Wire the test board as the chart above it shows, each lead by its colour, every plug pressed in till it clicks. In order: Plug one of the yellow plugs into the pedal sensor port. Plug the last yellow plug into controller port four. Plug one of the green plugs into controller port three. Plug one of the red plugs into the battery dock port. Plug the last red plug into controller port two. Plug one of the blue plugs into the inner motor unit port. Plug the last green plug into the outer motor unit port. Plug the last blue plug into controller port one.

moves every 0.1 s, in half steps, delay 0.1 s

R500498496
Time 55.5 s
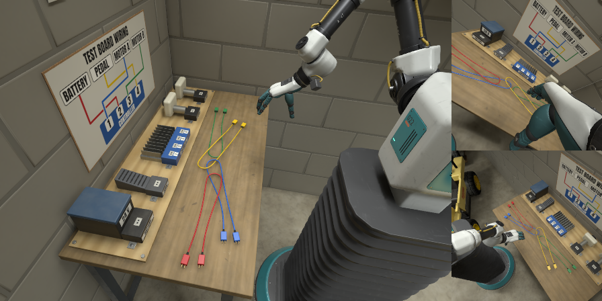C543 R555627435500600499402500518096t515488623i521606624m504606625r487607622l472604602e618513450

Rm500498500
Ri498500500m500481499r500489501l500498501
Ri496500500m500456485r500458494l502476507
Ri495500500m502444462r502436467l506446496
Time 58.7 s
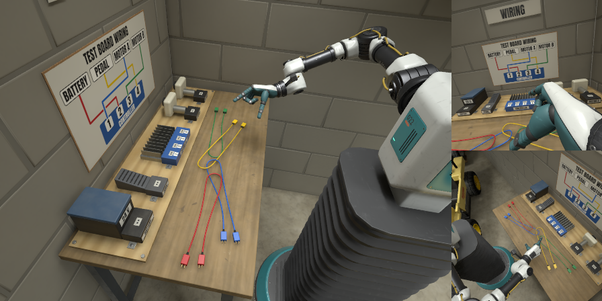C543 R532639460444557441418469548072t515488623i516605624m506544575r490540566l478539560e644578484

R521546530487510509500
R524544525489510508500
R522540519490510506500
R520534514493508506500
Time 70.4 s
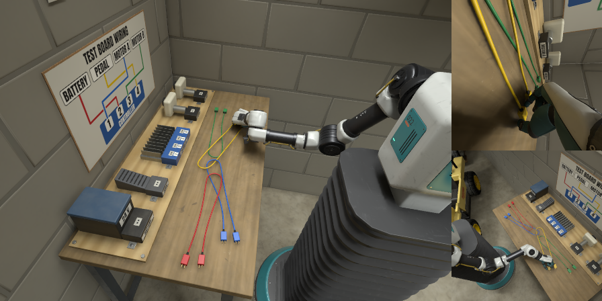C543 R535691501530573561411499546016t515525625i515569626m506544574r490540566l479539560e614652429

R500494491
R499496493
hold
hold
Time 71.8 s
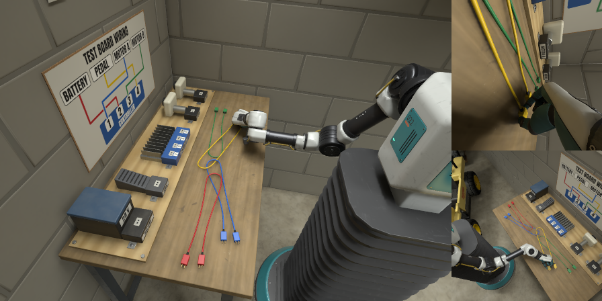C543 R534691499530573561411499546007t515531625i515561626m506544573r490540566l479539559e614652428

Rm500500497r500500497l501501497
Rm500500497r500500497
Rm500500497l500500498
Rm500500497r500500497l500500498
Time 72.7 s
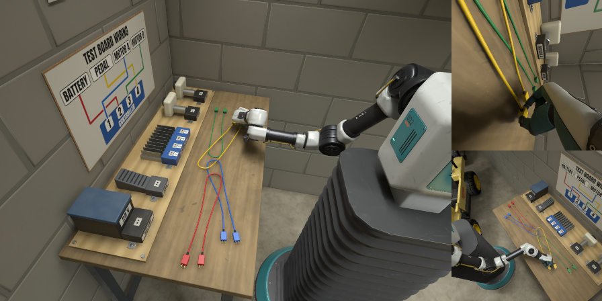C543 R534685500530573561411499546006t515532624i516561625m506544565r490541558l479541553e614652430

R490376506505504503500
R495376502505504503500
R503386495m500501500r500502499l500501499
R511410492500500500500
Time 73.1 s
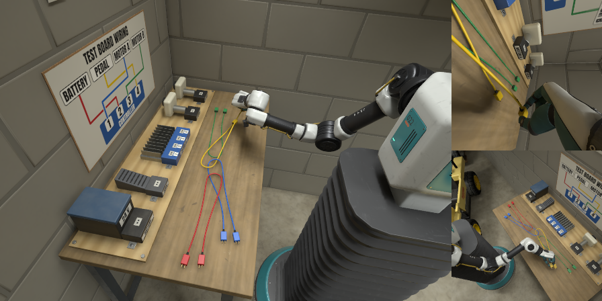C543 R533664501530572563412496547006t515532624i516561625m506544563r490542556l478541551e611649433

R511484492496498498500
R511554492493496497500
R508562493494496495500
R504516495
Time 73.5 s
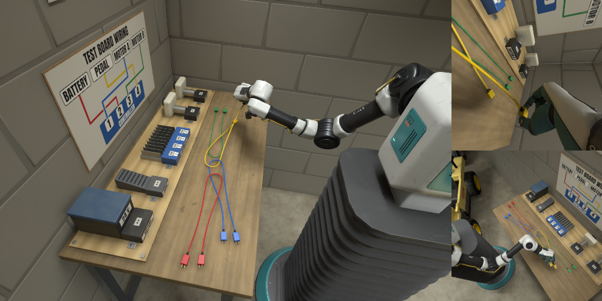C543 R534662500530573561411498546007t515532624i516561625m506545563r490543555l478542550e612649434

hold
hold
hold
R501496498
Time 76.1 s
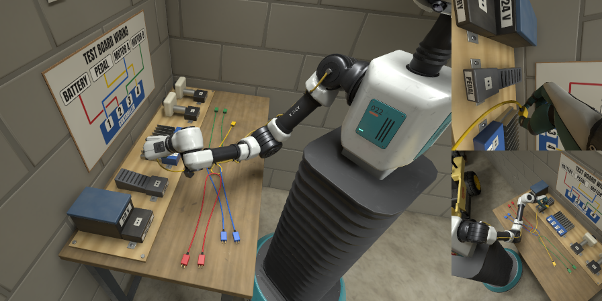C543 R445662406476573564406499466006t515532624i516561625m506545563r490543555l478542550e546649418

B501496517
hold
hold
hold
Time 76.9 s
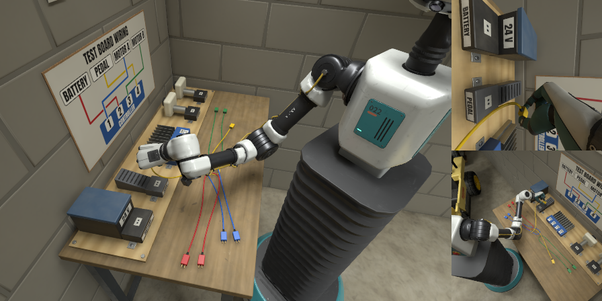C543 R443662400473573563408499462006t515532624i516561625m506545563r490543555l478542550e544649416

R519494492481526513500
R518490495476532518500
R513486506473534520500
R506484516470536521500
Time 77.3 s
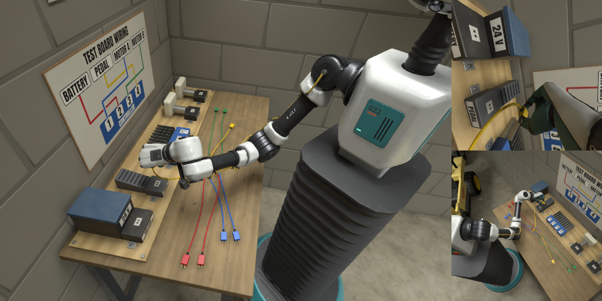C543 R446662399477579556403486480006t515532624i516561625m506545563r490543555l478542550e546651415

R497482530470536521500
R493482534470536521500
R488480539470536521500
R489478537470534521500
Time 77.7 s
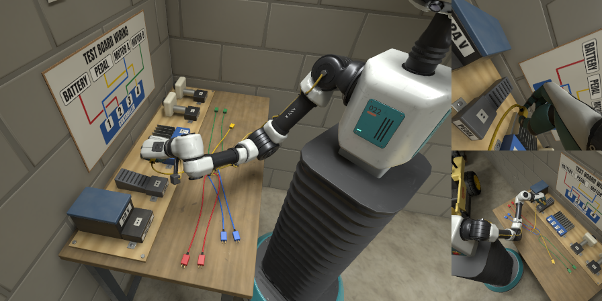C543 R446659403478586546404472505006t515532624i516561625m506545563r490543555l478542550e545650419

R490480535471534519500
R494482532471534519500
R497484525470536521500
R501488521470536521500
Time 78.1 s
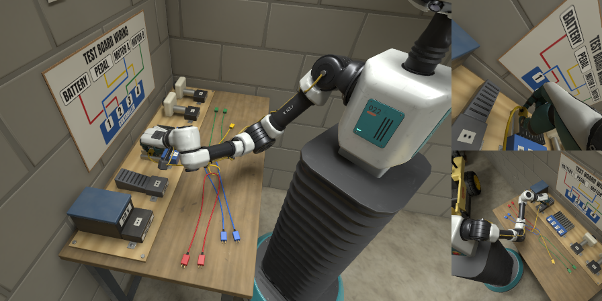C543 R443657410475591533413464534007t514531624i516561625m506545563r490543555l478542550e542648425

R506492512472536522500
R509494509472534522500
R514498502472536522500
R517500497472536522500
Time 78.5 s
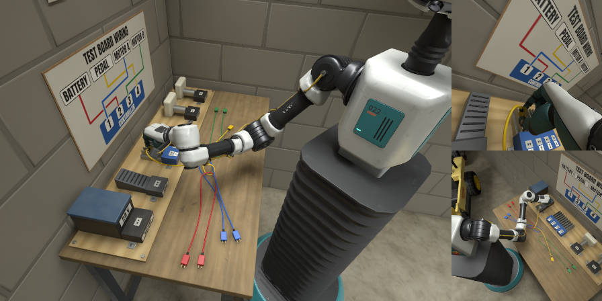C543 R443656413468592521430462561007t514532624i516561625m506545563r490543555l478542550e542647426

R521504492472536522500
R524506487473536525500
R527506484473536525500
R532508480475536524500
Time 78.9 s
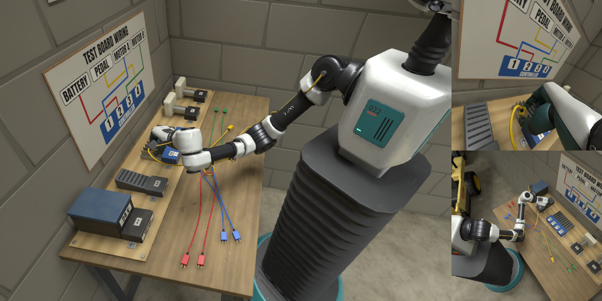C543 R447657411456589511457468585007t514532624i516561625m506545563r490543555l478542550e545650422

R534508479475536524500
R537508473477536525500
R541508470476536526500
R544508468476536526500
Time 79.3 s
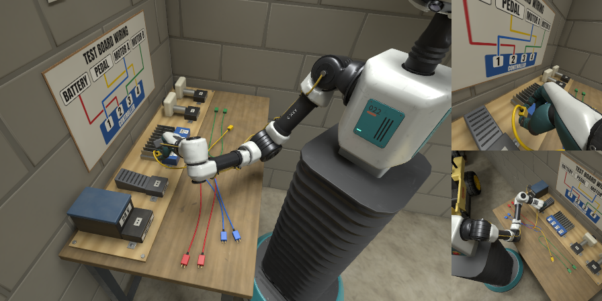C543 R453659406444582509485479596007t514532624i516561625m506545563r490543555l478542550e550653414

R545508466478536527500
R546508464479536526500t504517494i502485495
R539508463483532523500
R530508470486526520500
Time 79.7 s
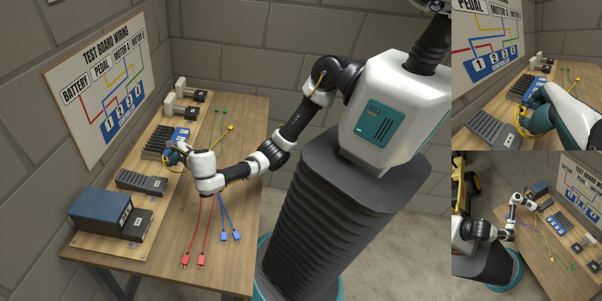C543 R461661400433573513512493599006t515532624i516561625m506545563r490543555l478542550e556654405

R509512482491516514500
R491518491495510506500t501515495i503483494
R481516498496504503500
R482512500
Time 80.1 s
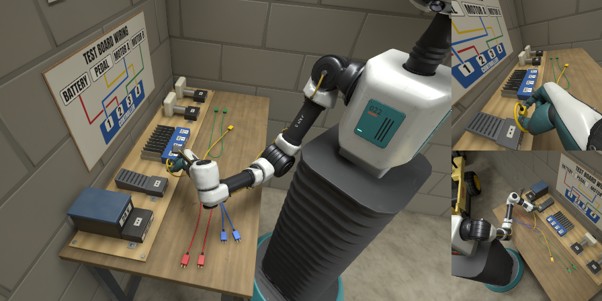C543 R463663397429568516522500598006t516532624i515562625m506545563r490543555l478542550e557654402

R491504500
R496500500
hold
hold
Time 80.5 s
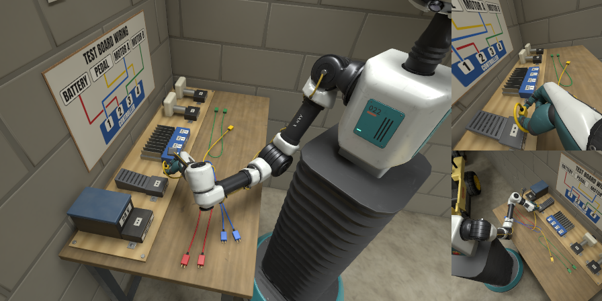C543 R460665397428568516523501597006t515532624i516561625m506545563r490543555l478542550e555653402

hold
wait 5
R493500497
R484504492500498500500
R476508491
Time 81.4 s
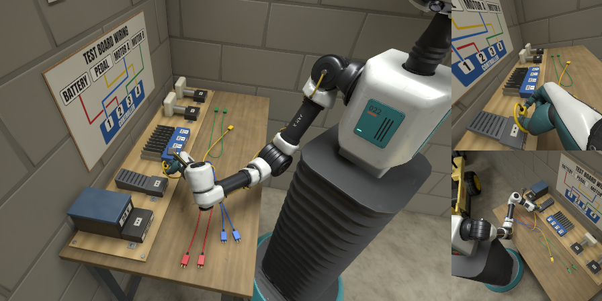C543 R459666397428568516523501597006t515532624i516561625m506545563r490543555l478542550e553653401

R474512490501498498500
R469524490499496497500
R468536489499494497500
R478534494498496499500
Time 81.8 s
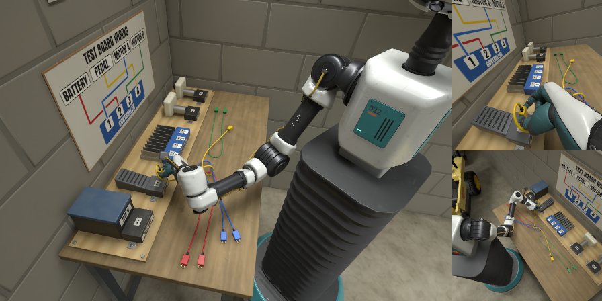C543 R452670395429569514520501598006t515532624i516561625m506545563r490543555l478542550e549651399

R493522497
R501512498
R503506499
R503504499
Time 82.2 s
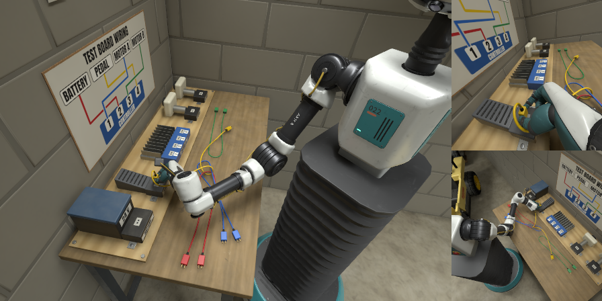C543 R450675394429569513519501598006t515532624i516561625m506545563r490543555l478542550e549650399

R503504499
R504504502
R503504504
R499504502
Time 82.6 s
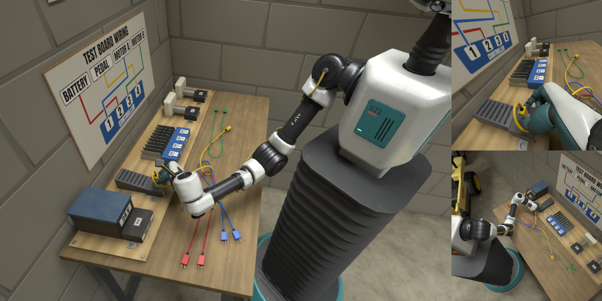C543 R450675394429569513519501598006t516532624i516561625m506545563r490543555l478542550e549650399

R496506498
R500506496
R503506493
R507508494
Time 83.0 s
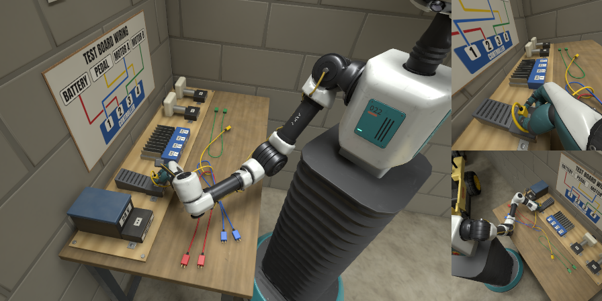C543 R450676394428569513519501598006t516532624i516561625m506545563r490543555l478542550e549650399

R507508499
R504510502
R500512500
R498514499
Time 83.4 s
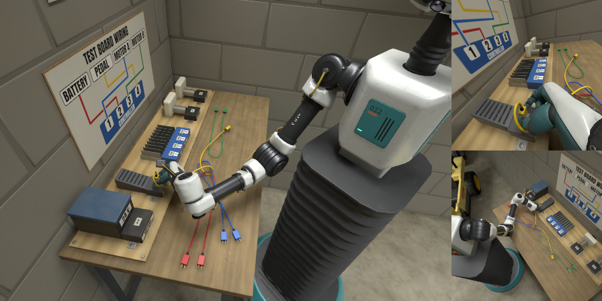C543 R451676394428568513519501598006t517532624i516561625m506545563r490543555l478542550e549651399

R499516497
hold
hold
hold
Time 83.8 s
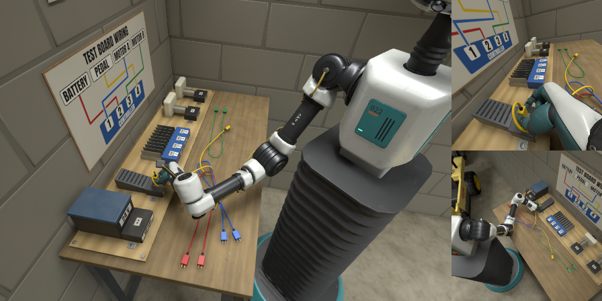C543 R450676394428568513519501598006t518532624i516561625m506545563r490543555l478542550e549650399

hold
hold
R503508499
R503500499
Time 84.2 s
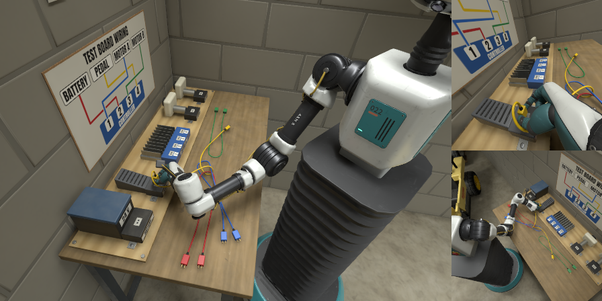C543 R450676394428568513519501598006t518532624i516561625m506545563r490543555l478542550e549650399

R502494501
R500490500
R501488498
R503488499
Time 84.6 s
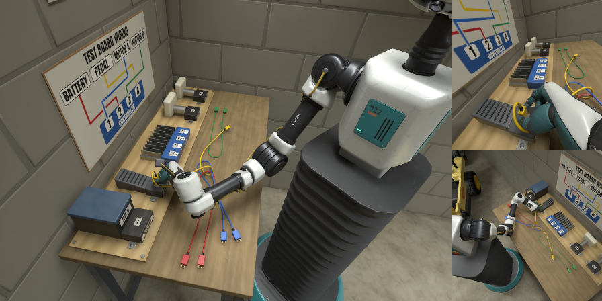C543 R450675394429569513519501598006t516532624i516561625m506545563r490543555l478542550e549650399

R504488500
hold
R503494499
hold
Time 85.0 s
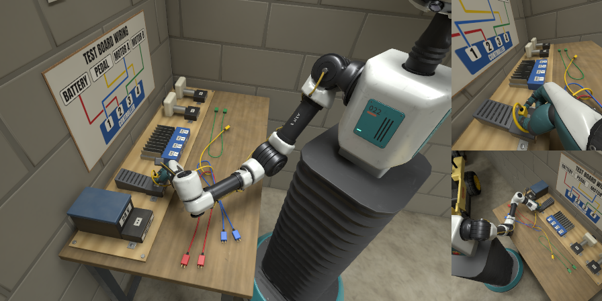C543 R450674394429569513519501598006t516532624i516561625m506545563r490543555l478542550e549650399

hold
hold
hold
hold
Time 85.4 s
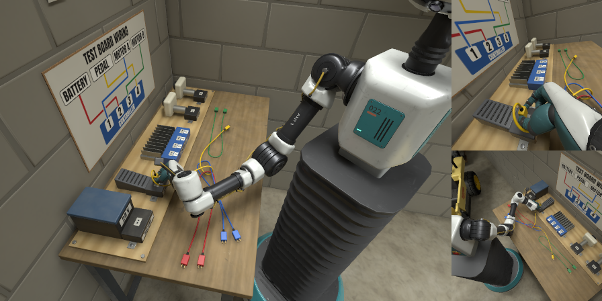C543 R450674394429569513519501598006t516532624i516561625m506545563r490543555l478542550e549650399

hold
hold
hold
hold
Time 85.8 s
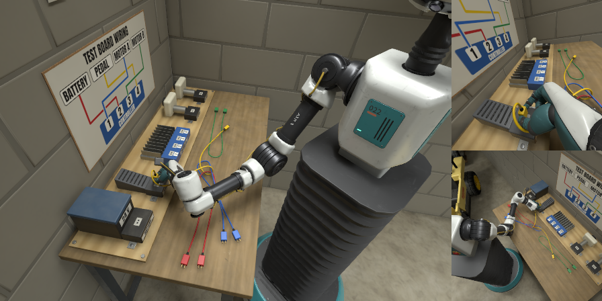C543 R450674394429569513519501598006t516532624i516561625m506545563r490543555l478542550e549650399

hold
hold
hold
R502498501
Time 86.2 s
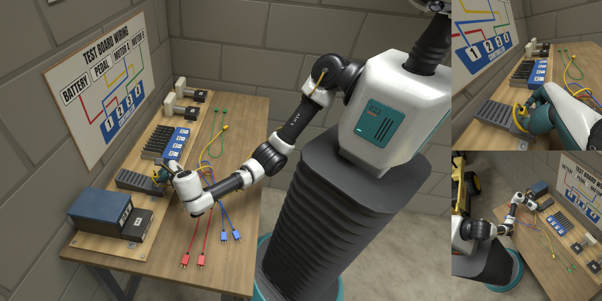C543 R450674394429569513519501598006t516532624i516561625m506545563r490543555l478542550e549650399

R502500501499498502500
R502502501497498501500
R504502502497498501500
R502502501
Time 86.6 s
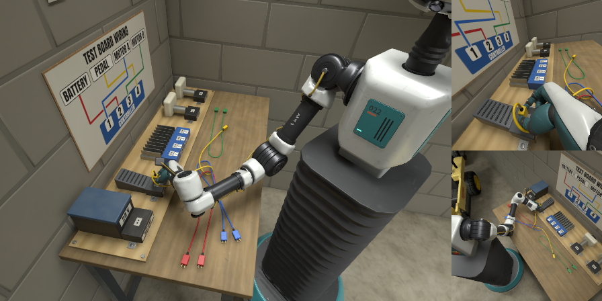C543 R450675394429569512518502598006t516532624i516561625m506545563r490543555l478542550e549651400

R503502499
R503500499
R503500499
R503502499
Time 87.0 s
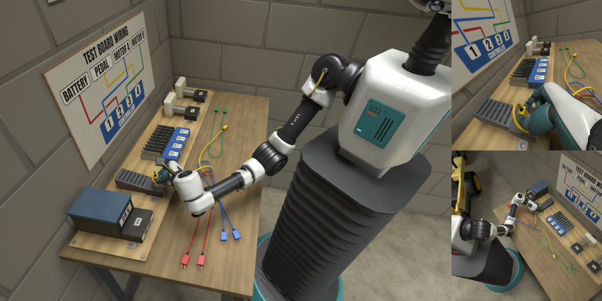C543 R450675394428569511518503598006t516532624i516561625m506545563r490543555l478542550e550651400

R503504499
R504504502
R503506504
R499506502
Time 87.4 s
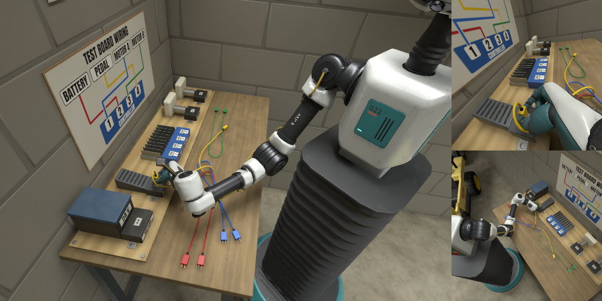C543 R450676394428569511518503598006t517532624i516561625m506545563r490543555l478542550e550651400

R496506498
R500506496
R503506495
R507508494
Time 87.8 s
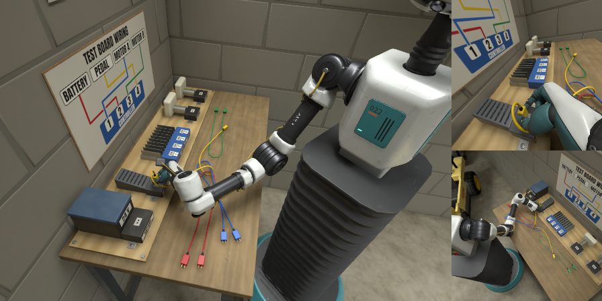C543 R450676394428568511518503598006t517532624i516561625m506545563r490543555l478542550e549651400

R507510499
R504510500
R500512500
R498516499
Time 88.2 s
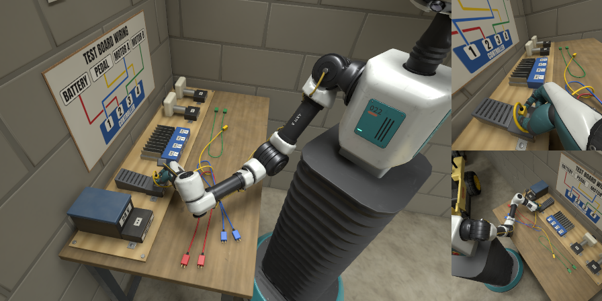C543 R451676394428568511518503598006t518532624i516561625m506545563r490543555l478542550e550651400

R499516497
R499516497
R499508497
hold
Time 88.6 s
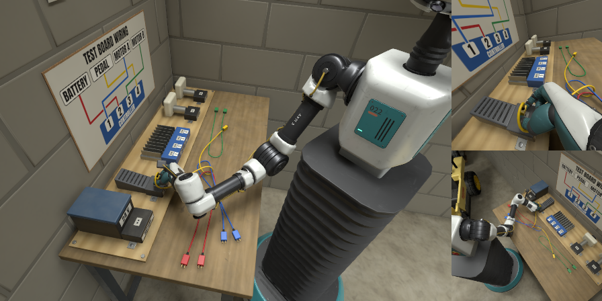C543 R450678394428569511518503598007t517532624i516561625m506545563r490543555l478542550e550651400

hold
hold
hold
hold
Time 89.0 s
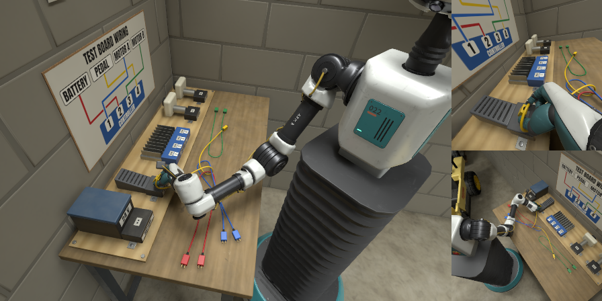C543 R450678394428569511518503598007t516532624i516561625m506545563r490543555l478542550e550651400

R501500498t501526490i504475489m500500501r500499501l501499501
R501502498t503538482i507463480
R500502500499492502500t504540480i507462478l500500501
R502502501500488500500i506462478m500500499r500501500
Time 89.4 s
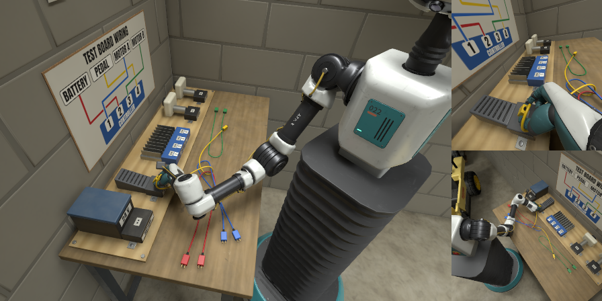C543 R450679394428569511518503598006t515532624i518561625m506545564r490542556l478541551e550651399

R503504499500504500500
R503504495500520500500
R500506496500506500500
R500508500500486500500
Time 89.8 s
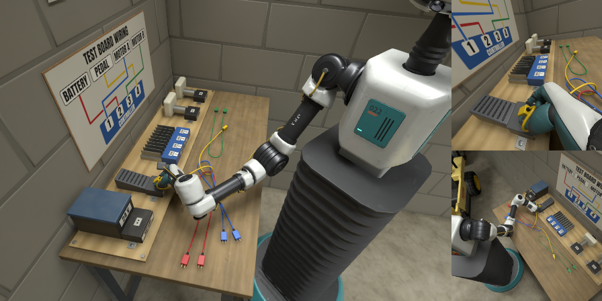C543 R450680393428568513521503598005t515532624i516560625m506545563r490543556l478542551e549650398

R502510501500494500500
R504512497500514500500
R503514495499508497500
R502516496500490496500
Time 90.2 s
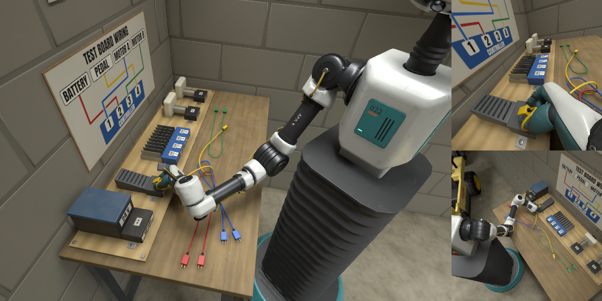C543 R450680393427567513521503598005t516532624i516560625m506545563r490543556l478542551e549650398

R501518498500490496500
R501516498499502497500
R501512498
R502506501
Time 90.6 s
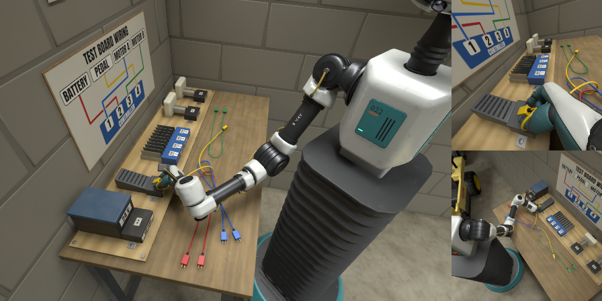C543 R450680393427567511517503598005t517532624i517560625m506545563r490543556l478542551e550651399

hold
R502506501499498497500
hold
hold
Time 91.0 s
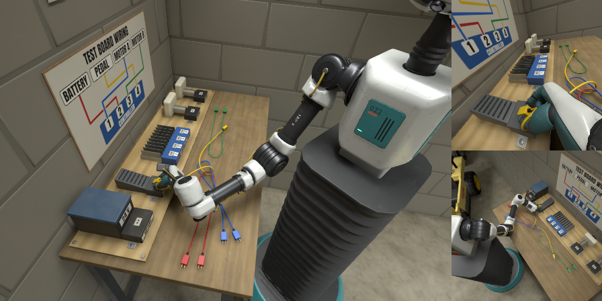C543 R450680393427568511518503598006t517532624i516560625m506545563r490543556l478542551e550651399

hold
hold
hold
hold
